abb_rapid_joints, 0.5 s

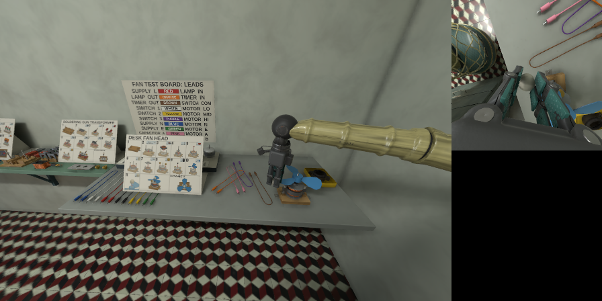R joints 118 51 75 115 108 89 5, 651 -201 160, 1 0 -100, 83 -55 1, 26. Torso joints 480. Base. Camera 142 0 558, 89 1 -46, 1 -100 0
MoveAbsJ [118.1,51.1,74.7,114.7,108.3,88.9,4.7], vmax, fine, tool0;
g_MoveTo 26.1;
Set_torso [479.9];
Set_base [0.0,0.0,0.0];

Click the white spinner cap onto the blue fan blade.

MoveAbsJ [120.1,55.3,73.9,105.5,108.4,94.2,-7.0], vmax, fine, tool0;
g_MoveTo 0.1;
Set_base [-0.1,0.0,0.0];
